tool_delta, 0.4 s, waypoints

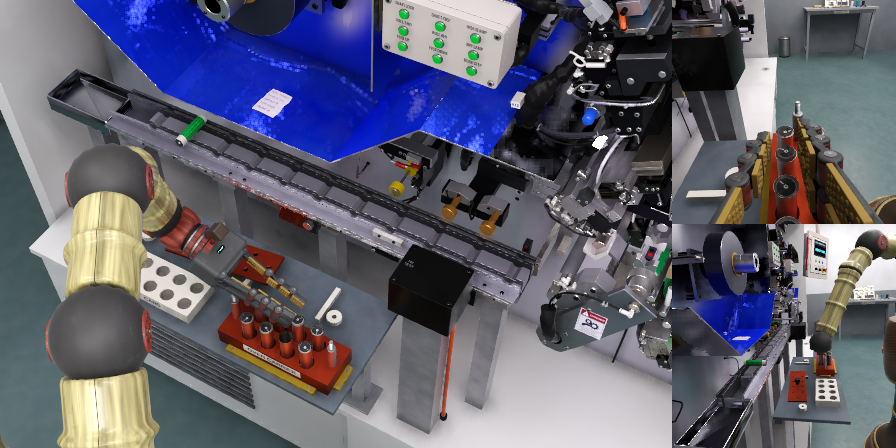R -110 1313 886, 81 34 -48, -50 -1 -86, 28. Base. Camera 1428, -2 78 63, 100 2 0

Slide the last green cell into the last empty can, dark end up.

R506500497499498503500 B500500500
